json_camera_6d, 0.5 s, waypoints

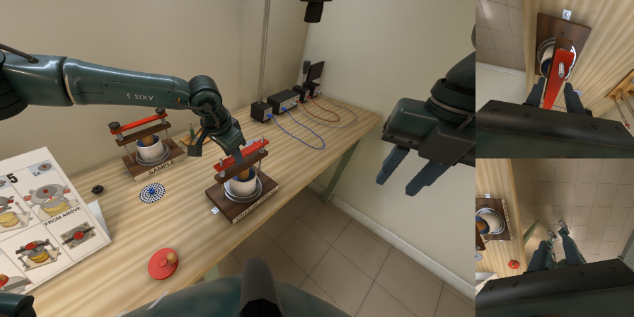R 259 37 300, 0 74 67, 82 38 -42, 31. L -12 -8 528, 26 55 80, -65 -51 56, 38. Base. Head 5 42. Camera 546, 0 -74 -67
{"right": {"position": [0.259, 0.037, 0.300], "rotation": [0.568, -0.550, 0.612, 0.823, 0.379, -0.423], "gripper": 0.031}, "left": {"position": [-0.012, -0.008, 0.528], "rotation": [-0.713, 0.665, -0.223, -0.651, -0.510, 0.563], "gripper": 0.038}, "base": [0.000, 0.000, 0.000], "head": [0.086, 0.734]}

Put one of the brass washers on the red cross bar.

{"right": {"position": [0.259, 0.037, 0.300], "rotation": [0.568, -0.550, 0.612, 0.823, 0.379, -0.423], "gripper": 0.031}, "left": {"position": [-0.027, -0.040, 0.484], "rotation": [-0.825, 0.545, -0.152, -0.516, -0.614, 0.597], "gripper": 0.038}, "base": [0.000, 0.000, 0.000], "head": [0.083, 0.734]}
